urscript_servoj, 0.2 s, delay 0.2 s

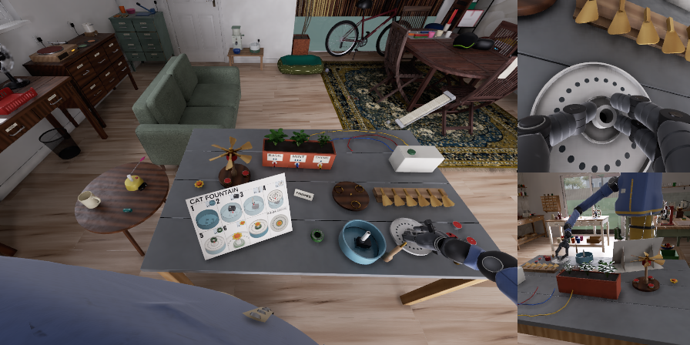R joints 38 55 -65 94 -25 -29 146, 841 -353 824, 60 17 -78, 55 -80 25, 17, tips 0 -20 176, 15 17 177, -15 23 178. Torso joints 901. Base. Camera 123 32 1714, 56 35 -75, 52 -86 -1
servoj([0.6560, 0.9528, -1.1355, 1.6428, -0.4442, -0.5117, 2.5439])
rq_move(226)
set_thumb([0.000, -0.020, 0.176])
set_index([0.015, 0.017, 0.177])
set_middle([-0.015, 0.023, 0.178])
set_torso([0.901])
set_base([0.000, 0.000, 0.0000])

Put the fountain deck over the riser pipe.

servoj([0.6675, 0.9693, -1.1160, 1.6778, -0.4853, -0.5249, 2.5718])
rq_move(254)
set_thumb([0.000, -0.012, 0.173])
set_index([0.015, 0.014, 0.175])
set_middle([-0.015, 0.014, 0.175])
set_base([0.000, 0.000, -0.0003])
